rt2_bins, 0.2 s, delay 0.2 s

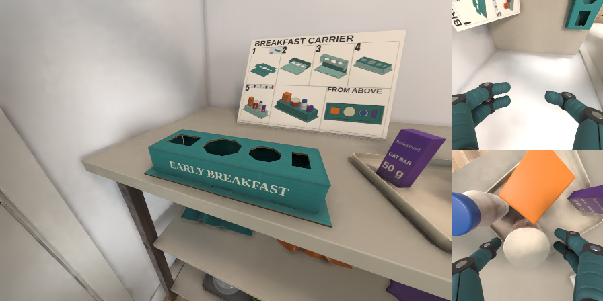R 479 -292 73, 1 3 -100, 41 91 3, 86, tips 0 -52 146, 12 51 147, -12 51 147. L 567 192 436, 21 53 -82, -98 12 -18, 49, tips 0 34 131, 12 -32 132, -12 -33 132. Base. Head 20 28. Camera 188 31 169, 83 30 -47, 34 -94 0

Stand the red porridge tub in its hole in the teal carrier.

0 128 128 128 128 128 128 138 128 129 127 128 124 128 128 124 128 128 128 128 128 128 128 154 128 128 128 128 128 128 128 128 128 128 128 128 128 128
